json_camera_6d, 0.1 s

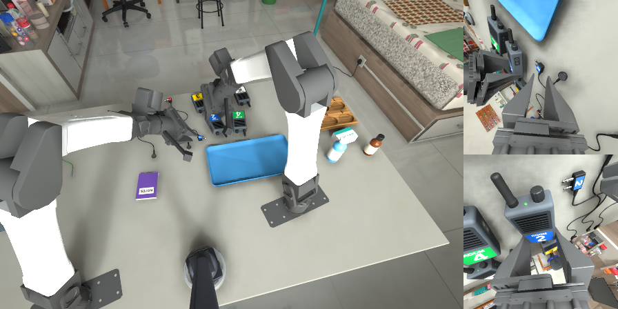R -68 -133 822, -45 23 86, -86 15 -48, 49. L -133 -58 765, 45 -6 89, -70 61 39, 24. Camera 633, 0 -56 -83
{"right": {"position": [-0.068, -0.133, 0.822], "rotation": [0.238, 0.962, -0.132, -0.862, 0.146, -0.485], "gripper": 0.049}, "left": {"position": [-0.133, -0.058, 0.765], "rotation": [0.564, 0.794, -0.229, -0.695, 0.606, 0.387], "gripper": 0.024}}

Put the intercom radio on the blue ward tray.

{"right": {"position": [-0.068, -0.133, 0.822], "rotation": [0.238, 0.963, -0.130, -0.862, 0.147, -0.485], "gripper": 0.039}, "left": {"position": [-0.140, -0.063, 0.755], "rotation": [0.565, 0.793, -0.228, -0.694, 0.606, 0.388], "gripper": 0.024}}
